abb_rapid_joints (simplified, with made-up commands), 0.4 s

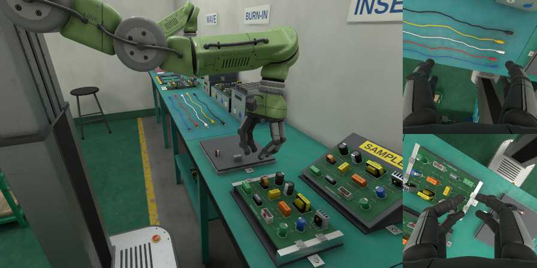R joints 4 -16 68 41 124 130 7, 442 -259 928, -21 -13 -97, -51 86 -1, 22, tips 19 -19 147, 18 19 147, -18 19 147, -18 -19 146. L joints 23 -19 63 70 117 151 -166, 429 348 1017, -1 0 -100, 18 -98 0, 126, tips 18 74 147, 18 -74 147, -18 -74 147, -18 74 147. Torso joints 847. Base. Camera 165 -694 1227, 25 86 -44, 96 -29 -3
T_ROB_R: MoveAbsJ [4.0,-16.2,68.0,40.5,124.1,130.5,6.7], v10, fine, tool0;
T_ROB_R: g_MoveTo 22.3;
T_ROB_R: Set_thumb [18.5,-19.0,146.6];
T_ROB_R: Set_index [18.4,19.2,146.8];
T_ROB_R: Set_middle [-18.4,18.7,146.5];
T_ROB_R: Set_ring [-18.4,-18.8,146.5];
T_ROB_L: MoveAbsJ [23.2,-19.5,63.1,70.3,116.8,151.3,-165.9], v10, fine, tool0;
T_ROB_L: g_MoveTo 126.1;
T_ROB_L: Set_thumb [18.4,74.0,146.6];
T_ROB_L: Set_index [18.4,-74.1,146.5];
T_ROB_L: Set_middle [-18.4,-74.1,146.5];
T_ROB_L: Set_ring [-18.4,74.1,146.5];
Set_torso [847.5];
Set_base [0.0,0.0,0.0];

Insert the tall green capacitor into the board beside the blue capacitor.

T_ROB_R: MoveAbsJ [-5.7,-10.8,67.0,36.7,124.6,133.7,14.5], v200, fine, tool0;
T_ROB_R: g_MoveTo 22.2;
T_ROB_R: Set_thumb [18.5,-19.7,146.6];
T_ROB_R: Set_index [18.4,19.3,146.9];
T_ROB_R: Set_middle [-18.4,19.4,146.9];
T_ROB_R: Set_ring [-18.4,-19.4,146.8];
T_ROB_L: MoveAbsJ [23.2,-19.6,63.2,70.4,116.8,151.3,-166.0], v10, fine, tool0;
Set_base [0.0,0.1,0.0];
